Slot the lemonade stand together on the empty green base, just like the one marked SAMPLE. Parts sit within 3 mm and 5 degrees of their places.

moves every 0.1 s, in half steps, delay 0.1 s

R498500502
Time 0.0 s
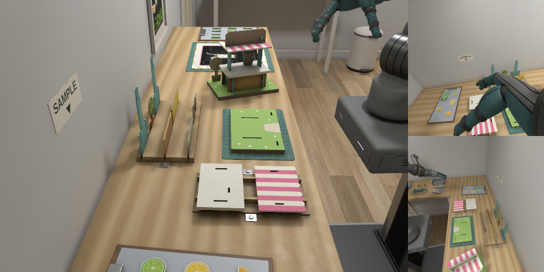C533 R560549406473560425411513543081t513490603i518589604m503590605e653526486

B503504500
B510514500
R496500498 B519528500
B526540500
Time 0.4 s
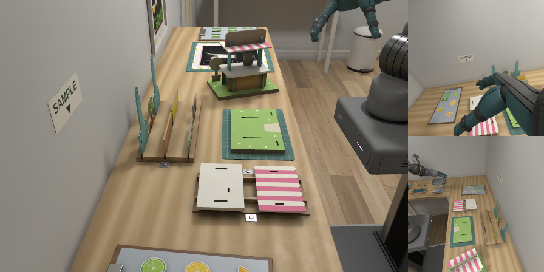C533 R558549403472560425411513543081t513490603i518589604m503590605e652526484

B531546500
B531546500
B528541500
B521531500
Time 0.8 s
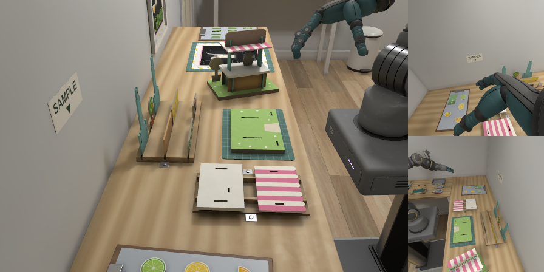C533 R546549384473561425411513543081t513490603i518589604m503590605e640526466

B512518500
hold
hold
hold
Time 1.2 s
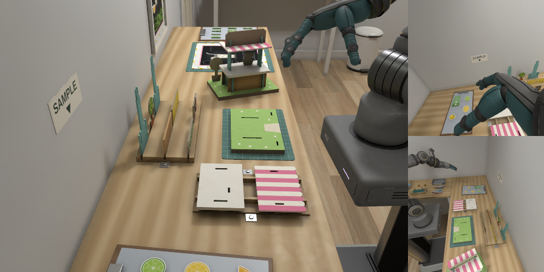C533 R542549377473560425411513543081t513490603i518589604m503590605e635526457

hold
hold
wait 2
R498506502
R498520502e500518500
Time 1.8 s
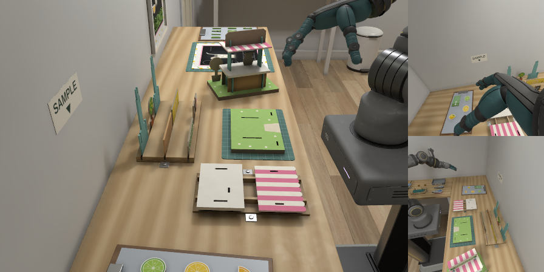C533 R542549377473560425411513543081t513490603i518589604m503590605e635526457

R498538502e500536500
R498554500e500552500
R498558500e500558500
R498554500e500558500
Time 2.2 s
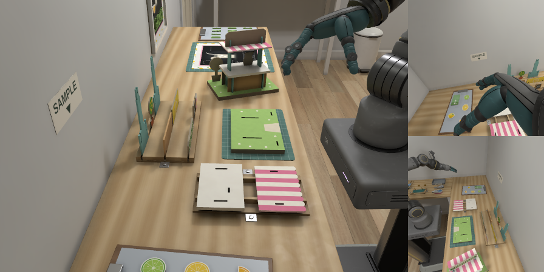C533 R542554378473560425411513543081t513490603i518589604m503590605e635530458

R498540502e498548500
hold
hold
hold
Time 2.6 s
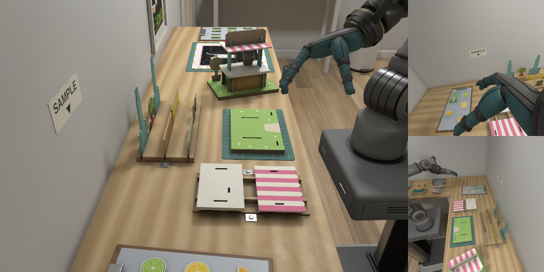C533 R542561377473560425411513543081t513490603i518589604m503590605e635539458

hold
R496500500
R488502501508500501500
R472508505520498504500
R453516509541494508500e472482461
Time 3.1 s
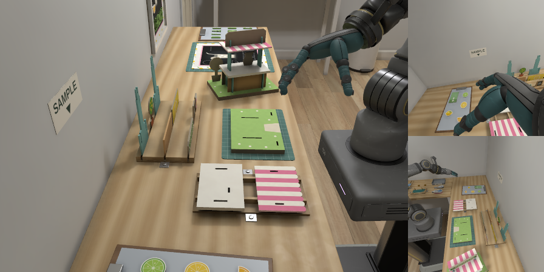C533 R541561377472562426411512544081t513490603i518589604m503590605e634539457

R429524513559492510500e456476444
R406532521575488511500e435472430
R385538534589484505500e412474426
R365544554597482500500e391480430
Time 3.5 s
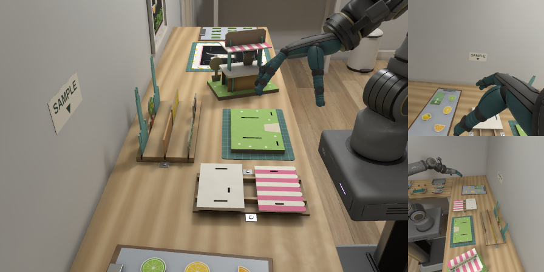C533 R530566380472581449409494540081t513490603i518589604m503590605e628535450

R353550575600480492500e372488440
R345554596597480486500
R347554618592480479500
R353554635584480474500e355524496
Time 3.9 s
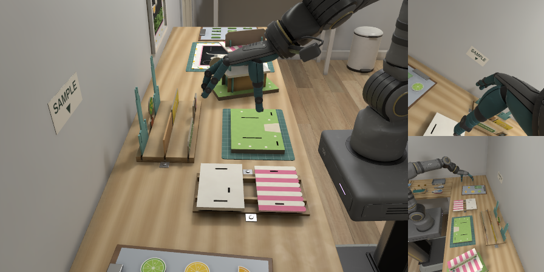C533 R507574394480598497404482522081t513490603i518589604m503590605e609532440

R368552648571484471500e365534515
R384548650559488470500e379540532
R408542644545492471500e401540538
R430534625534494477500e425536536
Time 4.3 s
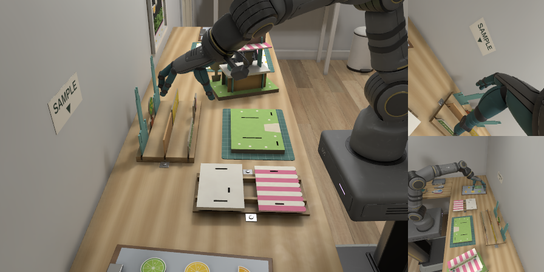C533 R487583418496594534401493508081t513490603i518589604m503590605e586537441

R453526597524496482500e449528529
R474516561e470518519
R489508529
hold
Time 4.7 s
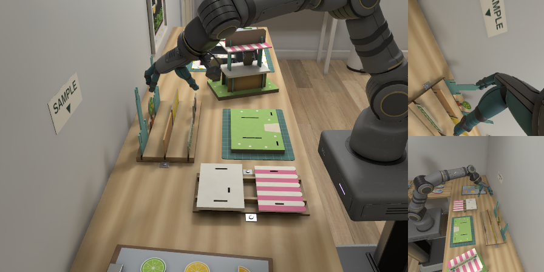C533 R480587434504589546400502505081t513490603i518589604m503590605e576542446

R498500504
R500500502500500500500
hold
R500500500
hold
R492498501t500504501i500496501m500496500
R478500502t500510501i500490501m500490500
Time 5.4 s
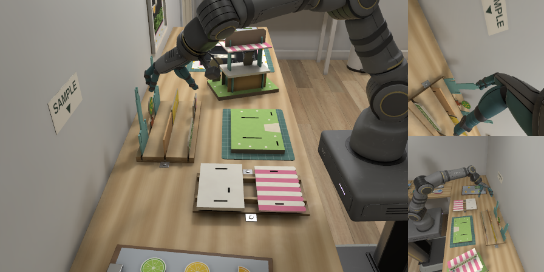C533 R480587434504588547400502505081t513490603i518589604m503590605e575542447

R460510502t500511501i500488501m500488500
R444534504t500513500i500488500m500488500
R434562503t500511500i500489500m500488500
R430584503t500511500i500489500m500488500
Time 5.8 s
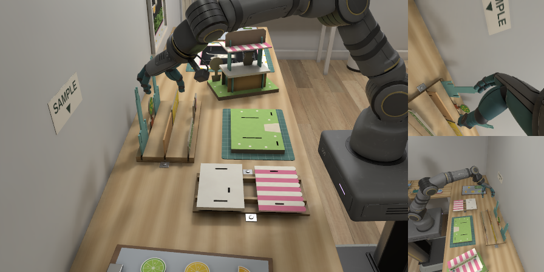C533 R474589435505588547400502506060t513503605i518575606m503576605e571546446

R428596503500498500500t500513500i500489500m500488500
R430598503t500512500i500489500m500488500
R434590503t500511500i500489500m500489500
R446572503t500505500i500494500m500495500
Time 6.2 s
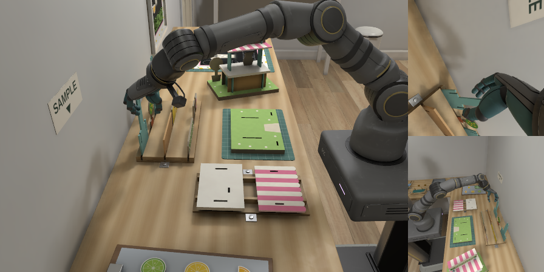C533 R462604435505588546400503505032t513517605i518561606m503561605e560556444

R460550502500500500500t500503500i500496500m500496500
R476528502i500497499
Rt501509498i500493498m500496499
Rt500501500i500499500m500499500
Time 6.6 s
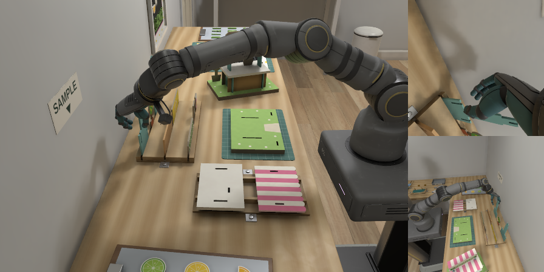C533 R456613436505588547400503505022t513521605i518555605m504556605e554565442

Rt500501500i500502501
hold
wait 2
R500498502
R500496502
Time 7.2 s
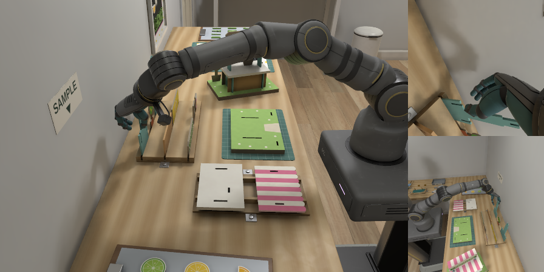C533 R456613436505588547400503505020t513523604i518556606m503555605e553565442

hold
hold
hold
R503516512
R504534522
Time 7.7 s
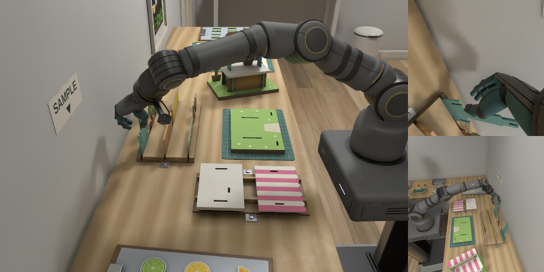C533 R456613436505588547400503505020t513523604i518556606m503555605e553565442

R506556536500498502500
R504570542t500502500i500497500m500497500
R504570542t500503499i500496499m500499499e499502528
R503558534500500500500t500502500i500497500m500498500e496508522
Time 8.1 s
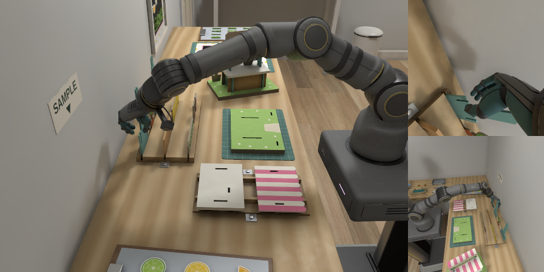C533 R456620440504588547400502504019t513524604i518555606m504555605e554564445

R502538522t500503499i500497499
Rt500506499i500496499m500498500
Rt500499500i500499500m500499500
Rt500502499i500497499m500499499
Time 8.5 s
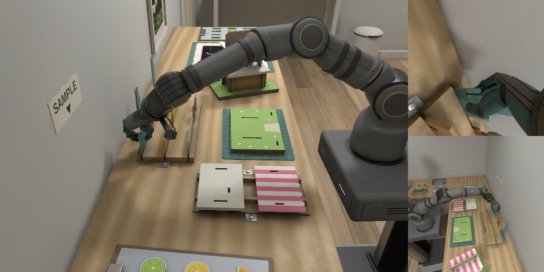C533 R457627444504588547400502504012t513527604i518551605m504553605e553565448

R500500502t500499501i500500501m500498500
Rt500502501i500496500m500495500
Rm500496501
Rt500504500i500495500m500495500
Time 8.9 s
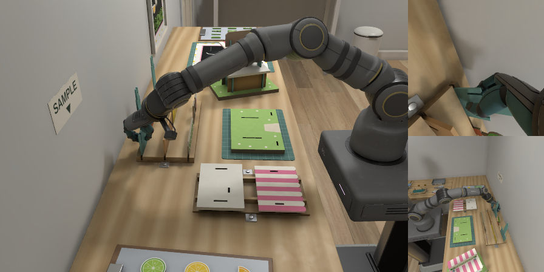C533 R457628444504588547400502504010t513528604i518549605m504551605e553565448

Rt500505500i500496500m500495500
Ri500495500m500494500
Rt499500500i500499500m500499500
Rt500504498i500497498m500500499
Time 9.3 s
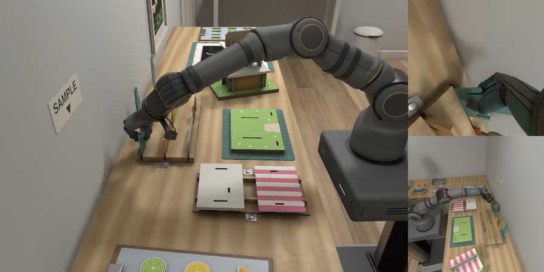C533 R457628444504588547400502504002t513531605i518545606m503545606e553565448

Rt501509496i499495497m500499498
Rt501512496i499494497m500498498
Rt501510497
R500500502m500497499
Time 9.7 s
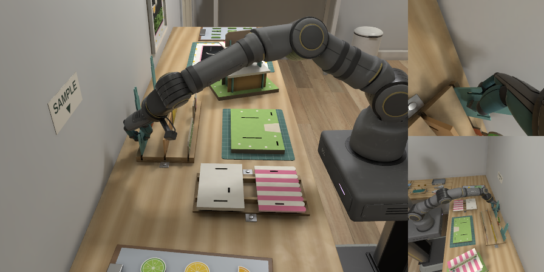C533 R457628444504588547400502504000t513532604i517544605m503545605e553565448

R500502502i500493498
hold
R500502502
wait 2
R500498502
R500482502
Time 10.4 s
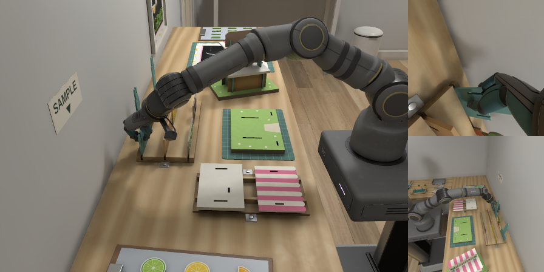C533 R457628444504588547400502504000t513532604i518544605m503545605e553565448

R500458502
R500428500
R500406500
R500406500
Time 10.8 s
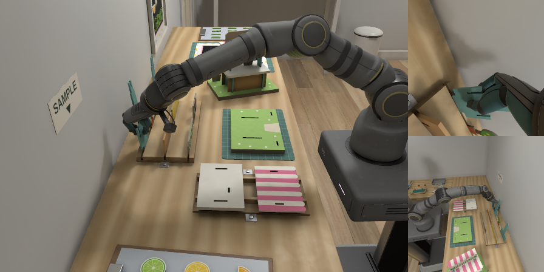C533 R457621445504588547400502504000t513532604i518544605m503545605e554564448

R500420502
R500448500
hold
hold
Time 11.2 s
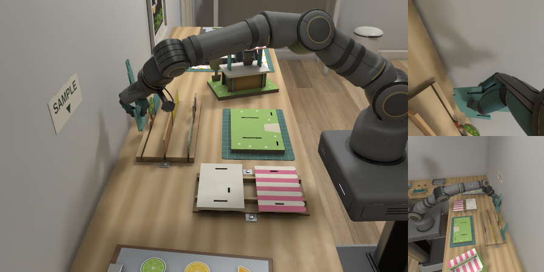C533 R457609445504588547400502504000t513532604i518544605m503545605e556561447

hold
hold
R510498503500494500500
R525498506502486498500
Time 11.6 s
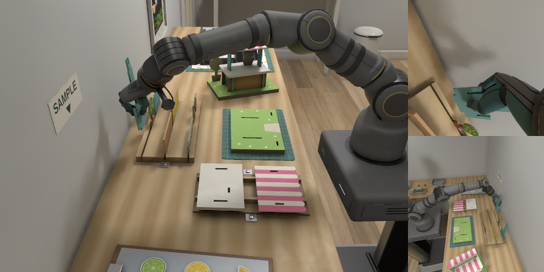C533 R457609444504588547400502504000t513532604i518544605m503545605e556561447

R545496508504474496500
R561496510505464493500
R575496511505458493500e575430547
R582496514505454493500
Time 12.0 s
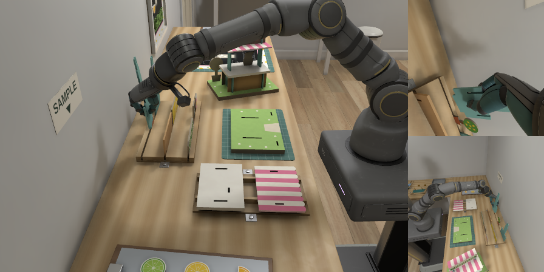C533 R463608445499587549401504490000t513532604i518544605m503545605e562554451

R586496514505452493500
R586496514505452491500
R586496512507452491500
R586498514507452491500
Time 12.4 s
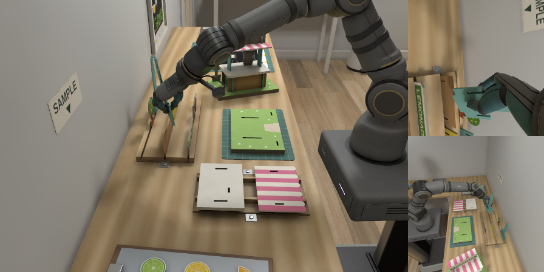C533 R477608447489586550407509464000t513532604i518544605m503545605e576544457

R584498514507450491500
R584500514505450491500
R582504514505450491500e578478516
R584510516505452491500e573488531
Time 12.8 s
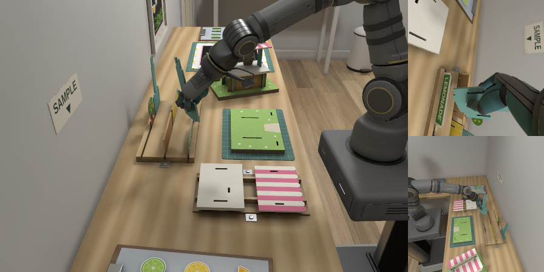C533 R490607449479584549421514441000t513532604i518544605m503545605e590537458

R584514516505452491500
R584516516505452491500
R584514514505450491500
R582514514505450493500
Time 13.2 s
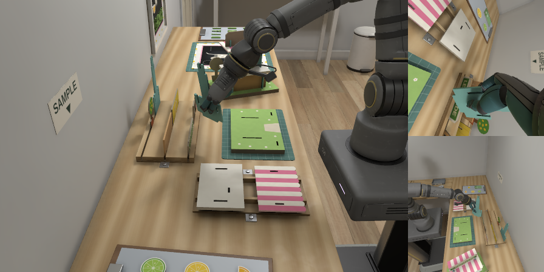C533 R504611451470584545440520423000t513532604i518544605m503545605e601536464

R582516514505450493500
R582518516505450493500
R582520516507450493500
R582520516507450491500
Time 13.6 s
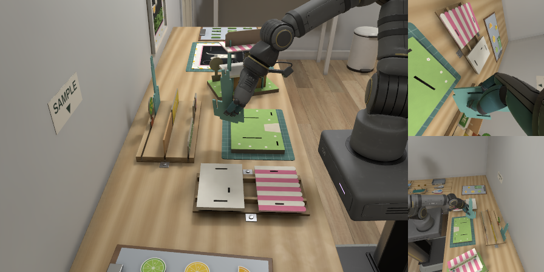C533 R517614453461584538464525410000t513532604i518544605m503545605e612542479

R580524516507452491500
R574530513505456491500
R555540511503466494500
R535544507
